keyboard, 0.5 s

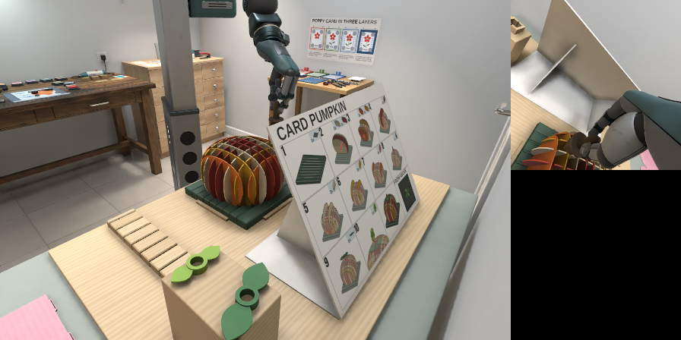R 53 183 649, -15 98 -9, 54 0 -84, 3, tips 15 34 124, 16 59 125, 7 45 65. Base. Camera 1246, 1 47 88, 100 -1 0

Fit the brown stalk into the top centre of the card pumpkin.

> d1 w1 x3 B -142 -11 9.3
